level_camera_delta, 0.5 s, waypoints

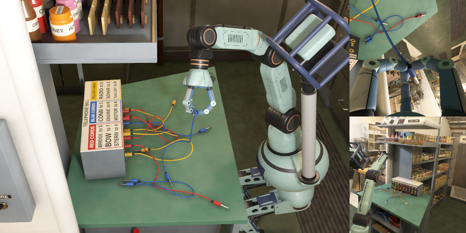R 80 818 962, -6 83 -55, 41 -48 -78, 7, tips 0 -9 129, 11 10 132, -10 -1 129. Base. Camera 1112, 1 65 76, 100 -2 0

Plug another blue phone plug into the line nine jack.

R498379508460514508493t500508495i484488487m515498490
